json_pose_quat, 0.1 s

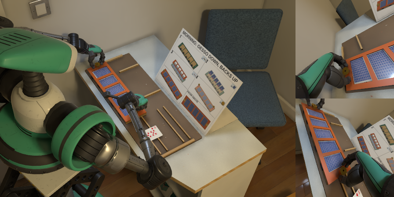R 440 -16 826, 0 -1 -100, 94 34 0, 33, tips 15 22 124, 23 70 125, 6 71 126, -10 40 61, -22 40 54. L 543 344 827, -1 -2 -100, -100 4 1, 33, tips 15 -23 125, 24 -71 126, 6 -70 125, -10 -41 59, -22 -40 54. Base. Camera -326 -750 2099, 51 44 -74, 66 -75 1
{"right": {"position": [0.440, -0.016, 0.826], "rotation": [0.004, 0.575, 0.818, -0.002], "gripper": 0.033, "thumb": [0.015, 0.022, 0.124], "index": [0.023, 0.070, 0.125], "middle": [0.006, 0.071, 0.126], "ring": [-0.010, 0.040, 0.061], "little": [-0.022, 0.040, 0.054]}, "left": {"position": [0.543, 0.344, 0.827], "rotation": [0.009, 0.694, -0.720, 0.002], "gripper": 0.033, "thumb": [0.015, -0.023, 0.125], "index": [0.024, -0.071, 0.126], "middle": [0.006, -0.070, 0.125], "ring": [-0.010, -0.041, 0.059], "little": [-0.022, -0.040, 0.054]}, "base": [0.000, 0.000, 0.000]}

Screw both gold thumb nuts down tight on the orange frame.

{"right": {"rotation": [-0.001, 0.405, 0.914, -0.002], "thumb": [0.015, 0.023, 0.125], "ring": [-0.010, 0.041, 0.062], "little": [-0.021, 0.039, 0.058]}, "left": {"position": [0.544, 0.344, 0.827], "rotation": [0.004, 0.821, -0.572, 0.004], "index": [0.024, -0.072, 0.126], "middle": [0.006, -0.071, 0.125], "ring": [-0.010, -0.041, 0.064], "little": [-0.022, -0.040, 0.057]}}
